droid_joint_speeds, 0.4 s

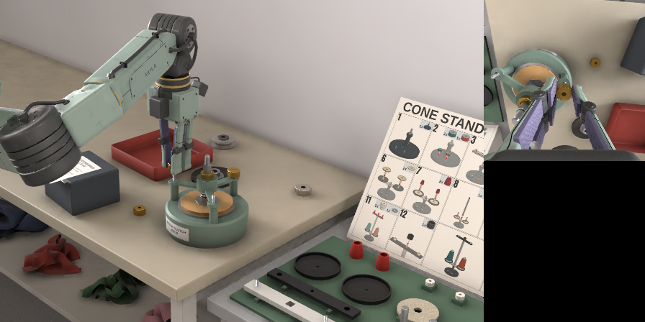R joints 106 101 -68 122 111 -102 -164, 499 -258 935, 0 0 -100, -6 100 0, 23. Torso joints 592. Base. Camera -433 -1293 1571, 67 62 -42, 69 -73 2

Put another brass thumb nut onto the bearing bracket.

[-0.01, -0.08, -0.02, 0.04, -0.07, -0.01, -0.19, 0.89, 0.000, 0.000, 0.000, 0.000]
